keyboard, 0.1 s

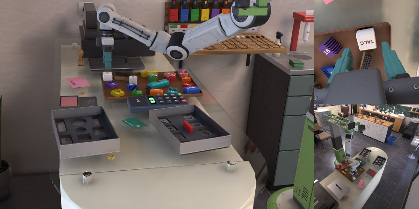R -205 577 1853, 0 100 0, -20 0 98, 54. Base. Camera 1660, 1 38 92, 100 -3 0

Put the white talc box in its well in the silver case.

> f2
